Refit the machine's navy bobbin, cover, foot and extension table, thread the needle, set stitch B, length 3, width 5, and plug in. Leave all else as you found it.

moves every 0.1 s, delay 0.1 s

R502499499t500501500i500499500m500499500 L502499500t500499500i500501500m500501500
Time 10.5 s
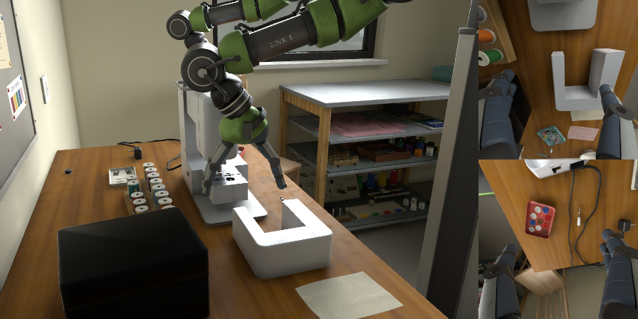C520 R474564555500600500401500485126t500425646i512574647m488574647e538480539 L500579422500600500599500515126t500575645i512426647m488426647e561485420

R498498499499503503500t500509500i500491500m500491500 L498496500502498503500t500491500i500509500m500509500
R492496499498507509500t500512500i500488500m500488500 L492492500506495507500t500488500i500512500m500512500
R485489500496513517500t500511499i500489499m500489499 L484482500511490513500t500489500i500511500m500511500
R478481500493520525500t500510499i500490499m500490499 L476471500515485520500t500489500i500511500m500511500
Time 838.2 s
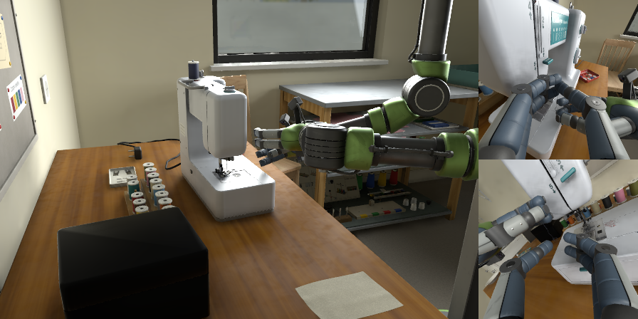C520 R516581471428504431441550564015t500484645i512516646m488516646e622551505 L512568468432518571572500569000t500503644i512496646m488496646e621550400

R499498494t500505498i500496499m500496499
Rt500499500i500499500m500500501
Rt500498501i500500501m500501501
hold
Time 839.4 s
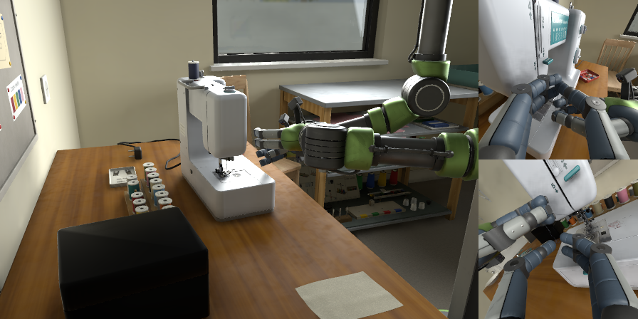C520 R515581469428504431441550564005t500488645i512511647m488511647e622551505 L512568468432518571572500569000t500503644i512496646m488496646e621550400

Rt500505500i500495500m500494500
Rt500501500i500499500m500499500
Rt500508496i500493497m500493497
Rt500515492i500487494m500487494
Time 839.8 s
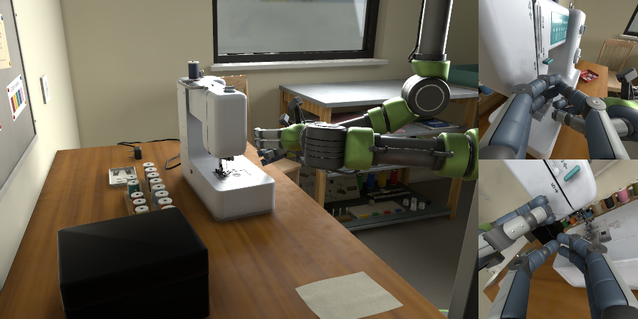C520 R515581469428504431441550564000t500493645i512507647m488506647e622551505 L512568468432518571572500569000t500503644i512496646m488496646e621550400

Rt500520489i500484492m500484492
Rt500517491
hold
hold
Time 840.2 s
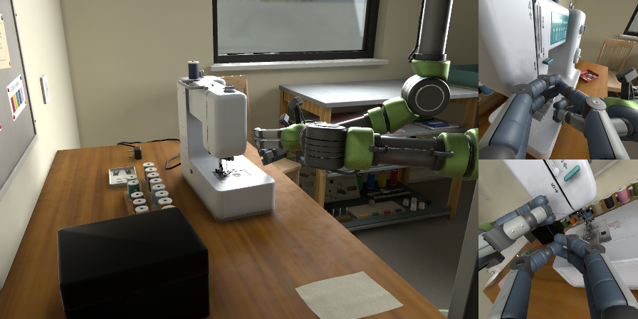C520 R515581469428504431441550564000t500499643i512503645m488502645e622551505 L512568468432518571572500569000t500503644i512496646m488496646e621550400

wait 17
L502500500500498500500t500494497
L503500501500496500500t500498498i500502498m500502499
L504500501500494500500t500508500i500493500m500494500
L505500501501493500500t500507501i500495501m500495501
R501499502501500502500 L505501500502491498500t500513501i500488501m500488501
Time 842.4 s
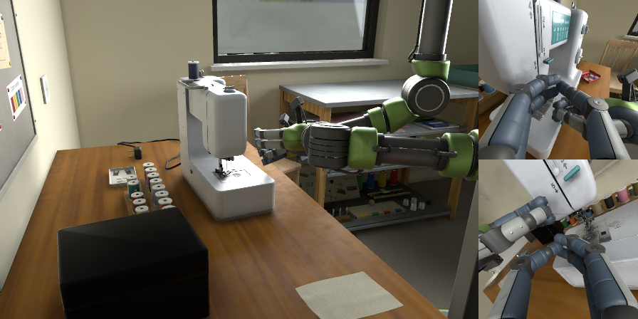C520 R515581469428504431441550564000t500499643i512503645m488502645e622551505 L512568469429518568569500572000t500507644i512493646m488493646e623551399

R500499504502501503500 L505501498503488496500t500506501i500494501m500495501
R500499506504501504500 L506502497504487494500t500510500i500490500m500490500
R500499507505501505500 L507502496504486494500t500504500i500496500m500496500
R501500509507501506500 L507503495503487495500t500508500i500492500m500492500
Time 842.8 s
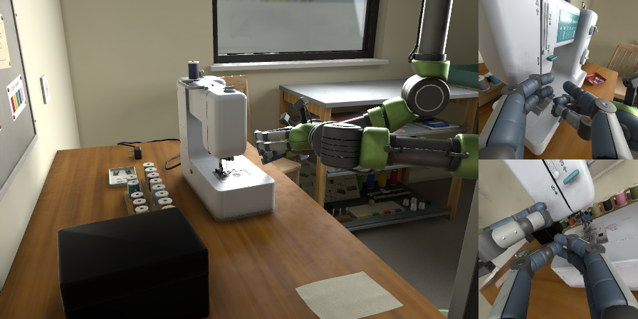C520 R515581470427503431440546565000t500499643i512503645m488502645e622551505 L513569468422519560560495580017t500518645i512484647m488484646e628551399

R500500511509501507500 L507503494501488496500t500504500i500496500m500496500
R500501513510501509500 L507503493500488497500t500506500i500493500m500493500
R500501513511501509500 L507502492499489498500i500496500m500496500
R500501514512500510500 L507503492499489498500t500506500i500494500m500494500
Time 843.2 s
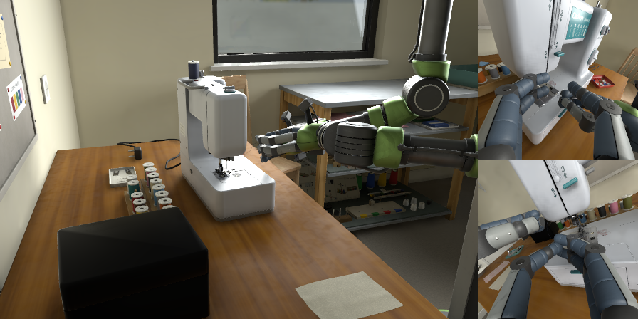C520 R515581474427504432438535570000t500499643i512503645m488502645e622551505 L515570466416522549549491587030t500524645i512477647m488477647e634551397

R499501514512500509500 L506503492499490499500t500504500
R498502514510500508500 L505504490499493501500t500505500i500494500m500494500
R496502515508499506500 L503505488498496503500i500496500
R494503516507498504500 L502506486497499505500t500505500i500495500m500495500
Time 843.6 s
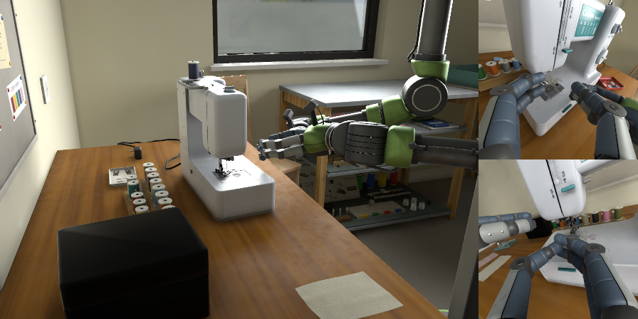C520 R514582478426505433435521573000t500499643i512503645m488502645e621551505 L516571463412523541540492591041t500530645i512471647m488471647e639551395

R493504517506498503500 L501507485497500506500m500496500
R492504516506498503500 L501507486497501506500t500505500i500495500m500495500
R493504516506498503500 L501506486497501506500t500504500
R493503516506498504500 L501504490
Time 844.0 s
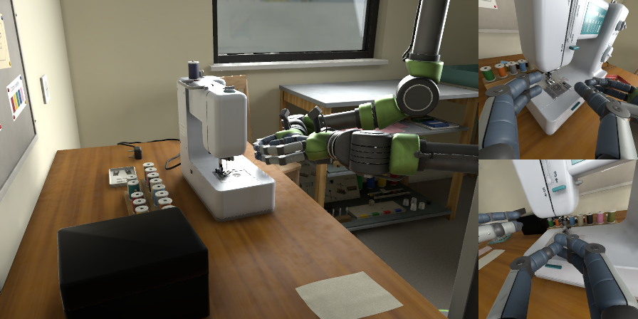C520 R512583483427507432433513573000t500499643i512503645m488502645e617551506 L516574459410519540540497592051t500535645i512467647m488466647e641551395

R493504516506498503500 L501502494
R492504516506498504500
R492504516506498503500
R492504516506498503500
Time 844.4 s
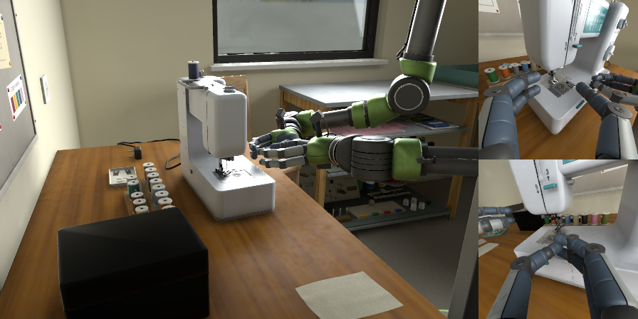C520 R510585488428508431431507572000t500499643i512503645m488502645e612551508 L516574457410517540541500591055t500537645i512465647m488465647e641551395

R493504515505498503500
R495502511
hold
R500499503501500501500
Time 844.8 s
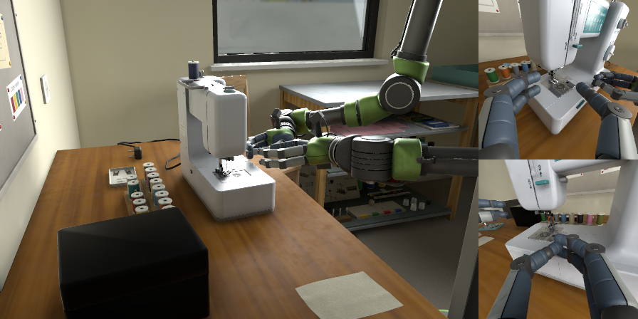C520 R507586493430510430429501571000t500499643i512503645m488502645e608551510 L516575457410518540541500591055t500537645i512465647m488465647e641551395

hold
R501499500501500500500
hold
hold
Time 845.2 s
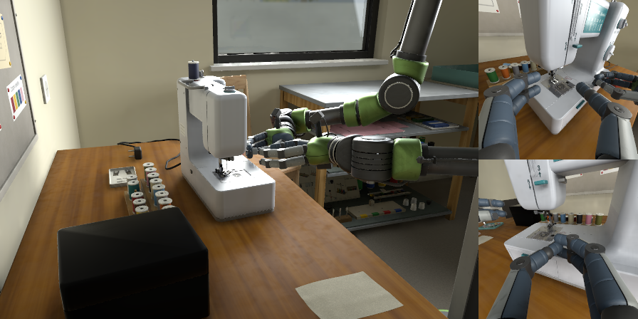C520 R507586493430510430429500571000t500499643i512503645m488502645e607551511 L516575457410517540541500591055t500537645i512465647m488465647e641551395

hold
L496500490497500504500t500506500i500494500m500494500
L491501480495500509500
L482502468492500514500t500504500
L475503462491500516500
